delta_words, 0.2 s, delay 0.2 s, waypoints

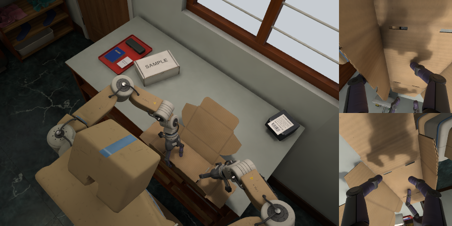R 216 1165 384, -26 93 27, -91 -15 -38, 59, tips 0 -38 146, 0 38 147. L 60 1198 461, 16 89 -42, 64 24 73, 68, tips 0 42 146, 0 -43 147. Base. Camera 1227, 2 85 52, 100 -2 0

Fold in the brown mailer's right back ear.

R right 46 down 3 near 39 tipaway 9 ccw 30 tipright 5 open 1t500500500i500500500 L left 2 down 7 tipnear 1 tipleft 1 open 4t500510500i500505500 B500500500
